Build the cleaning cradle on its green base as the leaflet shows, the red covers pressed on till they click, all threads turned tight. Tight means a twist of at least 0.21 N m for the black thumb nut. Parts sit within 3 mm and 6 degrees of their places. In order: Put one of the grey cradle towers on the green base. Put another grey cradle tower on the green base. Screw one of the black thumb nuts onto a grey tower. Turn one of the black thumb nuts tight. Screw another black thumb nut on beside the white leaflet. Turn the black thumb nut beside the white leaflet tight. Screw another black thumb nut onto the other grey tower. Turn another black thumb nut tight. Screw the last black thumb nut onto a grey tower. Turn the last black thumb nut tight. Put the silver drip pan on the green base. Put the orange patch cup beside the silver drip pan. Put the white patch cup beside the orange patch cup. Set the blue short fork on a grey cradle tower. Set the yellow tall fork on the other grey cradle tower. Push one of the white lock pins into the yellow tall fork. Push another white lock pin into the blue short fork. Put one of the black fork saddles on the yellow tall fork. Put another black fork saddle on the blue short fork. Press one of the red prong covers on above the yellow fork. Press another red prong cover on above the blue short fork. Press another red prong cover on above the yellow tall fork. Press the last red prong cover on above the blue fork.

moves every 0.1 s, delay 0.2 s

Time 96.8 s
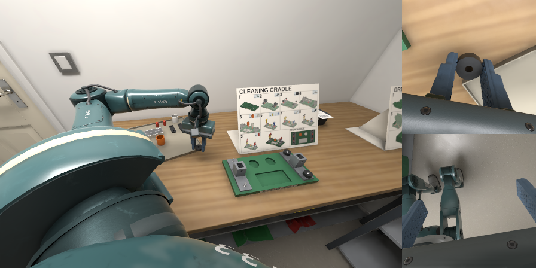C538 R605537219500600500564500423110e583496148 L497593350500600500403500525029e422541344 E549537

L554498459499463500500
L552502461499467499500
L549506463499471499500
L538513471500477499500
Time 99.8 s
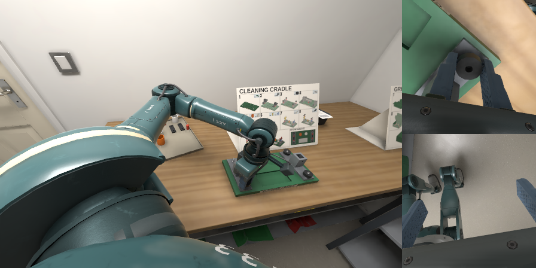C538 R605537219500600500564500423110e583495148 L535604320501600499421500438029e468543355 E549537

L500503500
hold
hold
L500501500500524500500e501496500
L500500500500548500500
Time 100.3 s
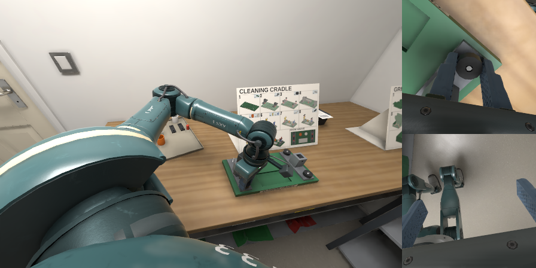C538 R605537219500600500564500423110e583495148 L535606320501600499421500438029e469544355 E549537

L500500500500560500500
L500500500500560499500
L500500500500560499500e500498500
L500500500500560499500
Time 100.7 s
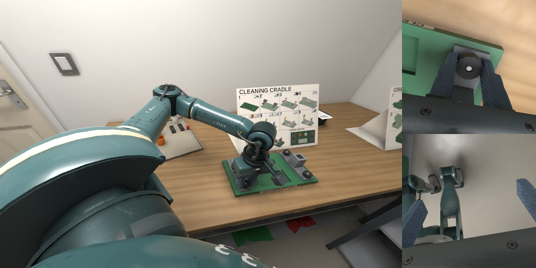C538 R605538219500600500564500423110e583496148 L535606320500600499401500489029e469543355 E549537

L500500500500560499500
L500500500500561499500e501495500
L500500500500561499500
L500500500500560499500
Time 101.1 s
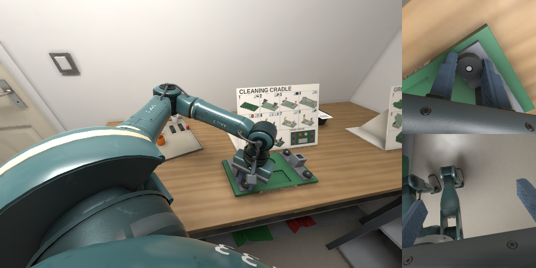C538 R605538219499600500564500423110e583496148 L535606320500600499427500568029e469543355 E549537

L499500500500560499500
L499500500499560499500
L499500500499560499500e499498500
L499500500500560499500
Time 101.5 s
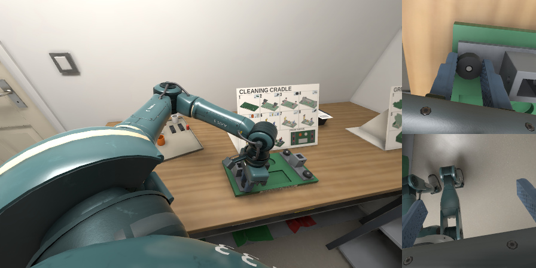C538 R605538219500600500564500423110e583496148 L535606320500600500506500600029e469541355 E549537

L500500500500560500500
L500500500500560500500
L500500501500561499500e501497500
L500500501500561499500
